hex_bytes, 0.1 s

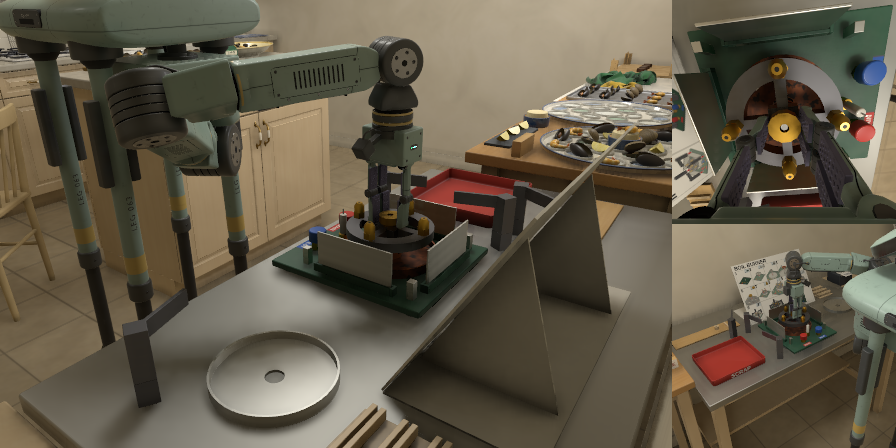R 85 344 828, 0 100 0, -73 0 68, 36. Base. Camera 445, -1 40 92, 100 2 0

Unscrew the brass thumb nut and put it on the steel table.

809806801800800800C8A800800800
